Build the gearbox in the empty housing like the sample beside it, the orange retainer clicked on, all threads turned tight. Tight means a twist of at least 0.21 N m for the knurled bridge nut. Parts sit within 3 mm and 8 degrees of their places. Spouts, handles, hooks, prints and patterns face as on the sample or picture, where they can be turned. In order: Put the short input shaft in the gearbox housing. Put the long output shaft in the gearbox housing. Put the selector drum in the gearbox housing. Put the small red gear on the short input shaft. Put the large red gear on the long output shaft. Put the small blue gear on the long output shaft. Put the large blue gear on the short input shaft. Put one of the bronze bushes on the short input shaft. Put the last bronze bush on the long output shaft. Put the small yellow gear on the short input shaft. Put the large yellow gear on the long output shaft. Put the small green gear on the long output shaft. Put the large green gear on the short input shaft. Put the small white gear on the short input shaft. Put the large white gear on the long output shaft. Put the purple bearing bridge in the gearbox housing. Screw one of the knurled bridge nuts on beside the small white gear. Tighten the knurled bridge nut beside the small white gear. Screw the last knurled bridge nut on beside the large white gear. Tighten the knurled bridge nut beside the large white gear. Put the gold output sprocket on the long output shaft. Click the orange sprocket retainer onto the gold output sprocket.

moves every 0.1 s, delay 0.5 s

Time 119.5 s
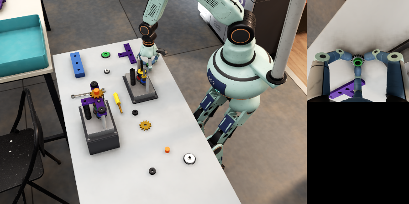C548 R495789572500600500421500439031t500476632i520512632m480512632e528646556

R500505500t500500501i501501501m499500501
Rt500500501i498499500m501499500
Rt500503499i494497498m505497498
Rt500505498i492495496m508496496
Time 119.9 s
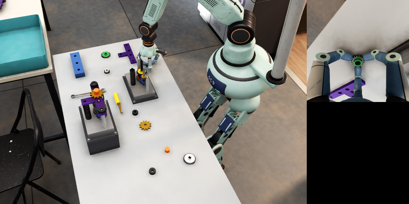C548 R495789572500600500421500439026t500478631i517510632m482510631e527646556

hold
Ri494496497m507497497
Rt500504499
hold
hold
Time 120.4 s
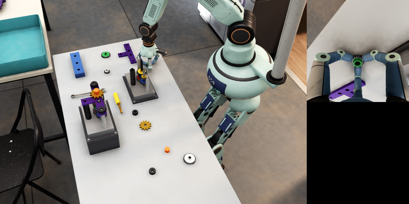C548 R495789572500600500421500439024t500479631i516510631m483510631e527647556

R500499500
R500494500
R500486500
R502478498
R505466492500502500500
R509456485500504500500
R512454477500505500500
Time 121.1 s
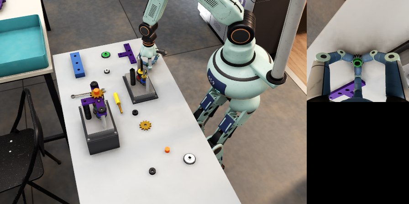C548 R495788572500600500421500439023t500480631i516509631m484510631e528646556

R512457470500507500500
R508458465500509500500
R503461462500510499500
R493464460500511499500
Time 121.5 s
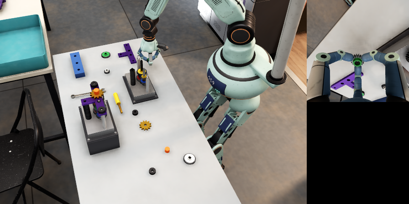C548 R497774569500600500419500441023t500480631i516509631m484510631e538636552

R483469461500511500500
R473476465499511500500
R469485470499510500500
R476497481499506500500
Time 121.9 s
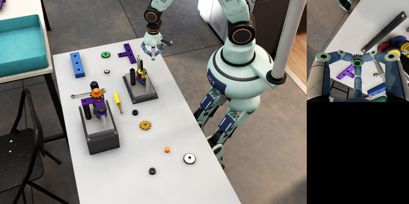C548 R500756554500600501413500452023t500480631i516509631m484510631e554625543

R486505490499503500500
R494505497
hold
R500501500
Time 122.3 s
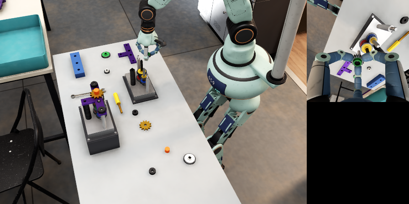C548 R490745539500600501406500466023t500480631i516509631m484510631e555624538

hold
R500500500
Rt500505497i493498497m506496497
R500502501
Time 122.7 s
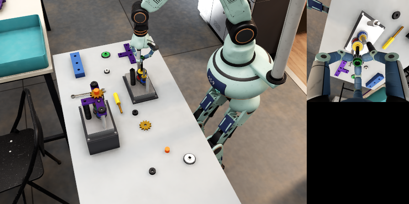C548 R486747536500600500405500469023t500480631i516509631m484510631e552626537

R500505501
R500507500
R500508500
R500511500
R500516500
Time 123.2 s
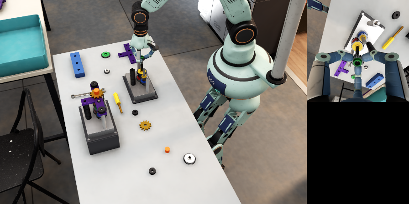C548 R486747536500600500405500469023t500480631i516509631m484510631e552626538

R500522500
R500526500
R500524500
R500518500t500504498i494496496m507497496
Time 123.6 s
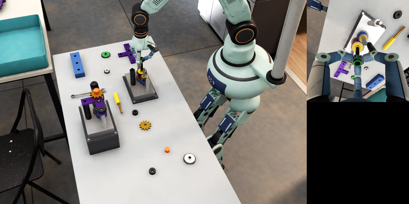C548 R486751536500600500405500469023t500480631i516510631m483509631e549628537

R500511500t500502499i497498498m504498498
R500505500t500501500i499500500m501500500
Rt500498500i502501500m498501500
Rt500496500i503502500m497502500
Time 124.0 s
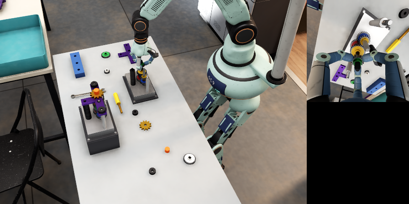C548 R486761536500600500405500469023t500480631i516510631m483509631e543632537

hold
Ri502502500m498501500
Ri502501500m498501500
Rt500499501i502501501
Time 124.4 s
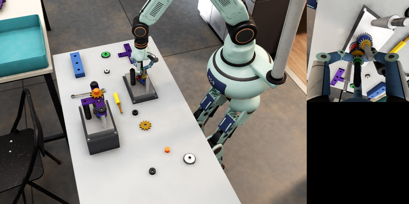C548 R486764536500600500405500469024t500480631i517510632m483510632e541633537

Rm499501501
hold
hold
R500487500i501500500
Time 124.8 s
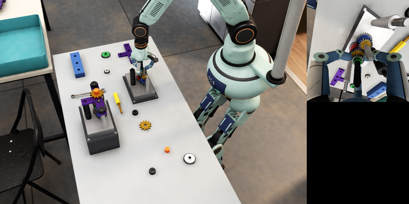C548 R486764537500600500405500469033t500475632i521513632m479512632e541633537

R500474500t500495500i506502500m495503500
R500464501t500491503i509505504m491505504
R498463503m492505503
R489471513
R478483524
R469494533
